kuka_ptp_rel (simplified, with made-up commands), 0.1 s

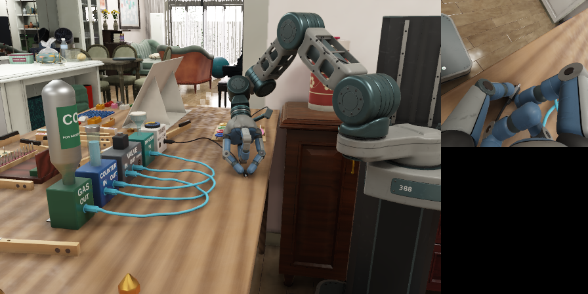R joints 49 75 48 94 -61 66 -8, 162 -414 19, 63 30 -71, 43 -90 0, 7, tips 0 -13 158, 21 0 125, 0 13 156, 24 0 98. Torso joints 520. Base. Camera 1103 -115 380, -89 -35 -29, -37 93 0

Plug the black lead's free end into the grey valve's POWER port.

PTP_REL {A1 -2.42, A2 1.85, A3 -0.76, A4 1.39, A5 1.31, A6 -0.08, A7 -1.78}
GRIP(0.0)
